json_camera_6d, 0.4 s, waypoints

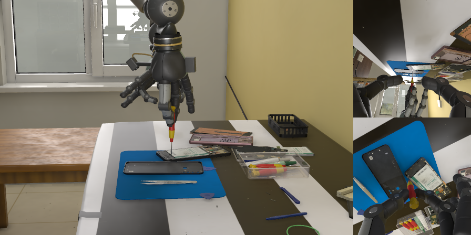R -10 -1 1125, 5 96 29, 28 -29 91, 5, tips 0 -13 144, 23 78 145, 0 10 146, -23 78 145. L -34 -38 1349, 3 85 -53, 100 -1 5, 29, tips 0 24 129, 23 -102 129, 0 -23 131, -23 -103 129. Base. Camera 1051, 0 -97 -22
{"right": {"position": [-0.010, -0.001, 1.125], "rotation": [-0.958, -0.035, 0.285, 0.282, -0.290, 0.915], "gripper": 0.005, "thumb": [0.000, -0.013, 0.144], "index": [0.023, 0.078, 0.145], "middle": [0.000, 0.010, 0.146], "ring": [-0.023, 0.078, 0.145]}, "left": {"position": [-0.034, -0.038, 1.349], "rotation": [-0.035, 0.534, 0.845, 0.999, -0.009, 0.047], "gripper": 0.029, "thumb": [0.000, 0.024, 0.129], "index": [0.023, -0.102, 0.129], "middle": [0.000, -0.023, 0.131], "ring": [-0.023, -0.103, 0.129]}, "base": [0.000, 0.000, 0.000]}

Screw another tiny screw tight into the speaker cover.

{"right": {"position": [-0.011, -0.007, 1.125], "rotation": [-0.988, 0.057, -0.142, -0.153, -0.294, 0.943], "gripper": 0.000, "thumb": [0.000, 0.006, 0.135], "index": [0.023, 0.079, 0.145], "middle": [0.000, -0.018, 0.129], "ring": [-0.023, 0.078, 0.145]}, "left": {"position": [-0.034, -0.038, 1.350], "rotation": [-0.039, 0.524, 0.851, 0.999, -0.005, 0.049], "gripper": 0.030, "thumb": [0.000, 0.024, 0.129], "index": [0.023, -0.102, 0.130], "middle": [0.000, -0.023, 0.131], "ring": [-0.023, -0.103, 0.129]}, "base": [0.000, 0.000, -0.001]}
